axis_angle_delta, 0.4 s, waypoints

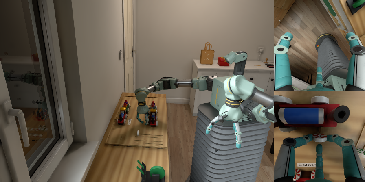R 543 -301 818, -13 4 -99, 73 68 -7, 30, tips 0 -27 146, 22 16 146, -13 7 142. L 364 399 1131, 0 0 -100, 85 -52 0, 142, tips 0 82 147, 71 -41 147, -71 -41 147. Base. Camera 965 1107 1697, -23 -89 -39, -97 25 0

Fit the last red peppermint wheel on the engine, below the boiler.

right position: 0.0 0.0 -0.6; rotation: -0.28 -0.93 0.23 0.3; gripper: 1.8; thumb: 0.0 0.4 -0.1; index: -0.2 -0.8 -0.2; middle: -0.5 0.3 0.3
left position: 0.0 0.0 0.0
base: 0.0 0.0 0.0
